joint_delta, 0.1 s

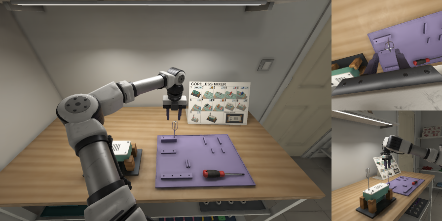R joints -28 109 90 93 70 89 -50, 738 -184 201, -1 0 -100, -26 -97 0, 46. Torso joints 671. Base. Camera 254 -22 627, 78 -19 -60, -24 -97 0

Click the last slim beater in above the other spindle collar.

R514497511498508488467500 B500500500
